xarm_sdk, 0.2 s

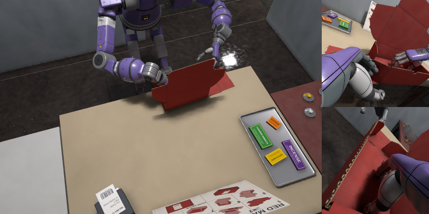R 555 15 817, 18 1 -98, 1 100 1, 75, tips 13 1 124, 19 91 125, 4 91 125, -13 92 122. L 425 215 852, 10 -88 -47, -99 -10 -3, 45, tips 15 -17 124, 21 -77 126, 4 -76 125, -12 -77 122. Base. Camera 1242 -225 1889, -50 12 -86, 27 96 -2
right.set_servo_cartesian([555.0, 14.7, 816.7, 179.2, 10.6, 179.1])
right.set_gripper_position(668)
right.move_thumb(13.5, 0.9, 123.7)
right.move_index(19.3, 91.4, 124.7)
right.move_middle(4.3, 91.3, 125.0)
right.move_ring(-12.7, 92.5, 121.6)
left.set_servo_cartesian([424.9, 214.8, 851.6, -176.8, -61.7, -87.2])
left.set_gripper_position(396)
left.move_thumb(14.8, -16.9, 124.0)
left.move_index(20.6, -77.0, 125.7)
left.move_middle(4.1, -76.5, 124.7)
left.move_ring(-12.1, -77.2, 121.9)
base.move(0.0, 0.0, 0.0)

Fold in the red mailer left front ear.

right.set_servo_cartesian([554.7, 13.5, 804.5, 179.9, 10.1, 179.4])
right.set_gripper_position(646)
right.move_thumb(14.5, 3.0, 124.0)
right.move_index(20.8, 91.3, 125.1)
right.move_middle(4.3, 90.8, 124.8)
right.move_ring(-12.6, 91.8, 121.5)
left.set_servo_cartesian([457.0, 192.8, 851.6, -176.5, -61.7, -87.1])
left.set_gripper_position(400)
left.move_thumb(14.9, -17.2, 123.8)
left.move_middle(4.1, -76.9, 125.7)
left.move_ring(-12.1, -77.0, 121.9)
